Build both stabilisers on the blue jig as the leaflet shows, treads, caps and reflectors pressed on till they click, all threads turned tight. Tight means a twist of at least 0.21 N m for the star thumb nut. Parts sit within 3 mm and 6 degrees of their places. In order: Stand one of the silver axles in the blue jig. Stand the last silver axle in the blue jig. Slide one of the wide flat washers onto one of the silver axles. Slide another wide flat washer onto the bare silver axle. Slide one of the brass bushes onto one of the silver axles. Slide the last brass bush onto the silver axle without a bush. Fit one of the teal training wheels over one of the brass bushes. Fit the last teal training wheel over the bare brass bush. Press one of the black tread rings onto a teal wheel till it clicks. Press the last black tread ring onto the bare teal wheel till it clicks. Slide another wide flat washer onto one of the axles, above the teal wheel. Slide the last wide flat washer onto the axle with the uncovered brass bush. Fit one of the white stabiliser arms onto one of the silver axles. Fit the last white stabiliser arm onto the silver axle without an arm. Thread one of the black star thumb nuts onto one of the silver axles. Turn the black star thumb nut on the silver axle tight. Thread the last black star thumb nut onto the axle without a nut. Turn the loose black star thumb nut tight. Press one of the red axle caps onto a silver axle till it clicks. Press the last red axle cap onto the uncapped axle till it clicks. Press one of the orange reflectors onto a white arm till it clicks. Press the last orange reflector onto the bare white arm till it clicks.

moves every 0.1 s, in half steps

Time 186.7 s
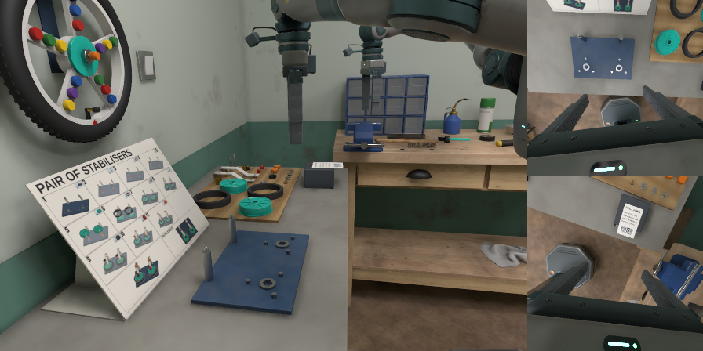C517 R593546561500600500505500600128e674463586 L517541441500600500505500600128e555484365

R503498497 L503498497
B501497504
B503489514
B507479527
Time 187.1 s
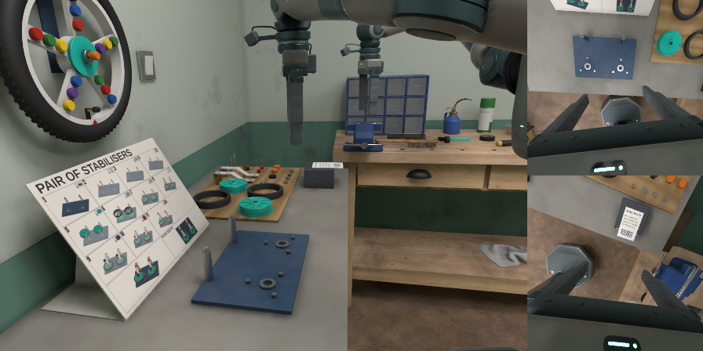C517 R589545561500600500503500600128e670463588 L516541438500600500502500600128e555484365

B511469540
R499502504 B515460552
B518453561
B520448568
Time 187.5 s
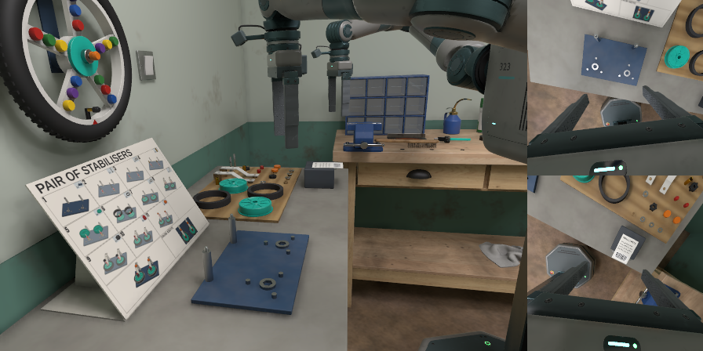C517 R566546563500600500489500599128e641463601 L511541432500600500489500599128e561484364

B521446573
B522445575
B522445573
B520447569
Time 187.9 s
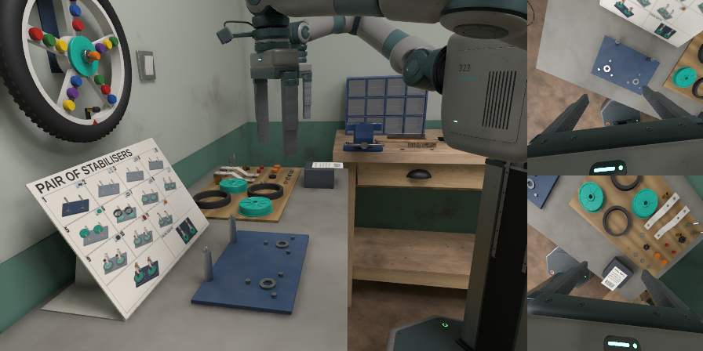C517 R530546559500600500467500594128e595463613 L505541419500600500467500594128e569484363

B518453563
B515459554
B512467543
B508477531
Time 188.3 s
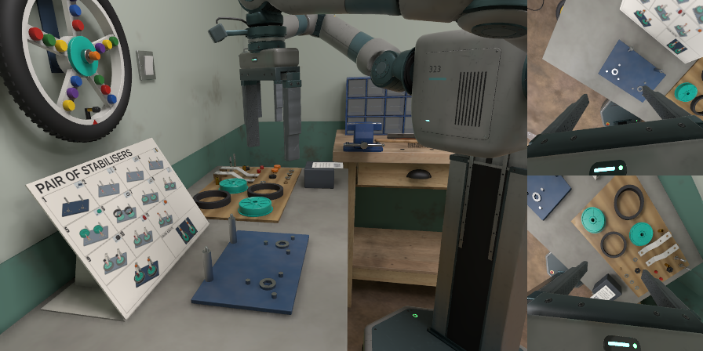C517 R504546551501600500452500588128e559463614 L503541408500600500452500588128e576484363

B504487518
hold
hold
hold
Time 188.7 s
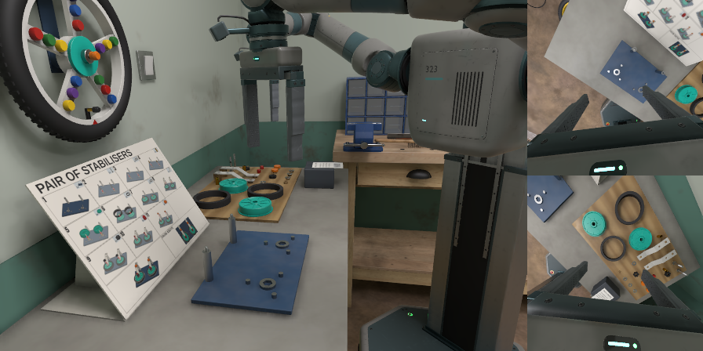C517 R500545549500600500449500586128e553463614 L503541406500600500449500586128e577484364

hold
hold
hold
hold
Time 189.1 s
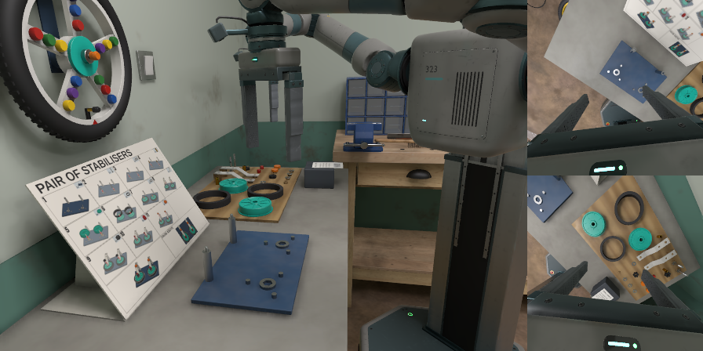C517 R500546549500600500449500586128e553463614 L503541406500600500449500586128e577484364

hold
hold
hold
hold
R498480509500504500460 L519498485500498500500
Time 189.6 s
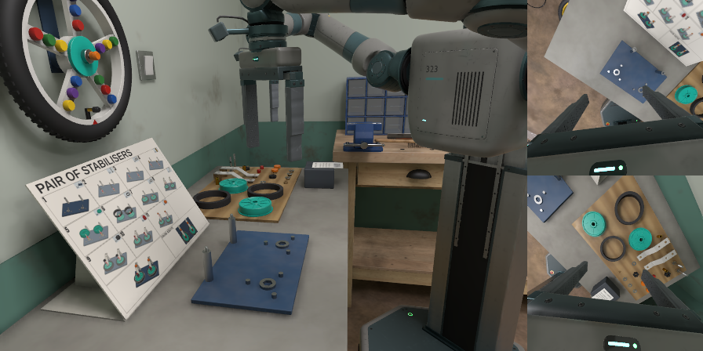C517 R500546549500600500449500586128e553463614 L503541406500600500449500586128e577484364

R491464525500508500460 L538498467500496500500
R472470561501518501460 L561498445500492500500
R452492597501528501460 L577498430500490500500
R438518625500536500460 L585498421500490500500
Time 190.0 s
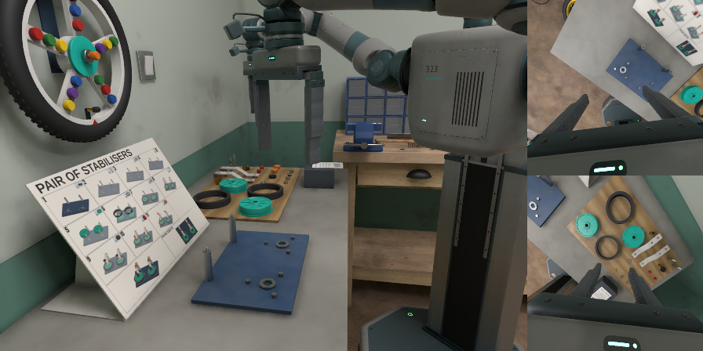C517 R495542557500600500457500590050e557463616 L511541398500600500446500584128e584484355

R431534639500540500480 L587498419500490500500e583502424
R429542644501542501500e501520511 L589498419501490499500e587500428
R429544641504542501500 L589498419501488499500
R431544639504540501500 L591498418501488499500
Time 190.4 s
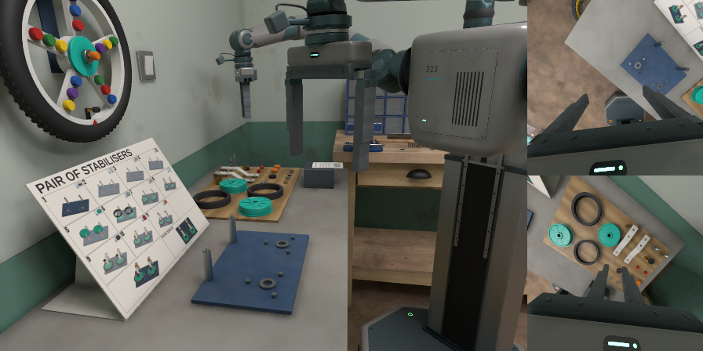C517 R483548581500600499480501598030e559467619 L526541385500600500441500580128e599484342

R431544639504540501500 L589500416500488500500
R431544642503540503500 L589498416500488500500
R432550638501540501500 L588498418499490499500
R440574623501538501500 L589498419500490497500e596506457
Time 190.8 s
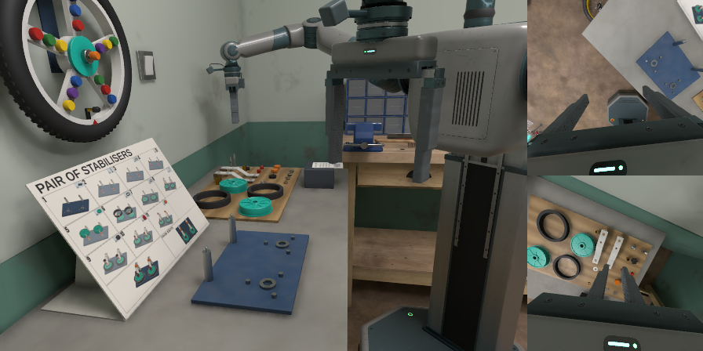C517 R471556605500600499503501600030e554475620 L541541370499600500435500576128e616487331

R451602602503534500500 L589498419501490499500
R467628572504526501500 L585500421501488499500
R480636546504518501500 L581500425500490500500
R490624526503512503500 L566500439499492499500
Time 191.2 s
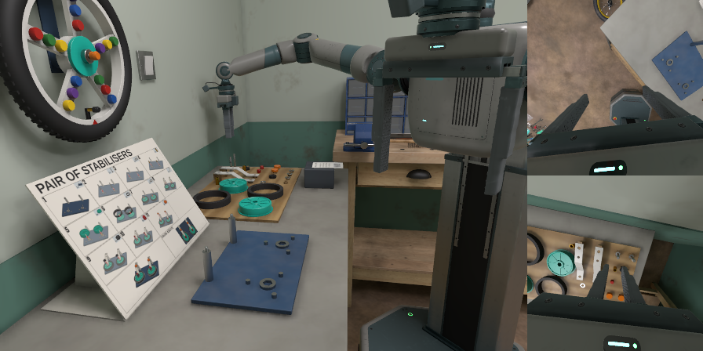C517 R463576619501600499520501598030e546488620 L555541357499600500430499572128e633488325

R495602512 L550498456499494499500
R500572506 L528498474
R501546501
R503522500
